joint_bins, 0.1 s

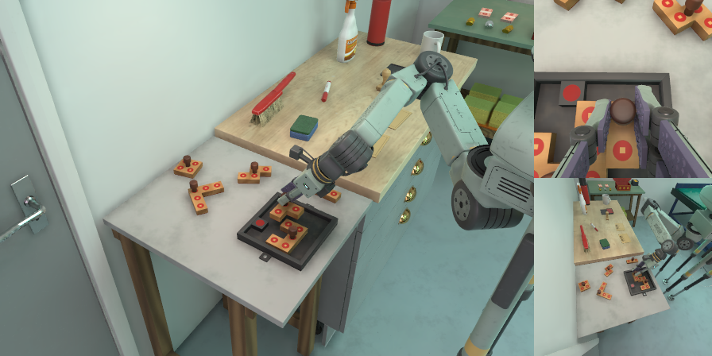R joints 40 109 -77 140 -105 84 94, 613 199 65, 59 12 -80, 20 -98 0, 20. Torso joints 618. Base. Camera 40 833 830, 55 -54 -64, -70 -71 0

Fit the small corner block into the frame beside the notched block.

127 128 127 128 127 128 128 0 128 128 128 128
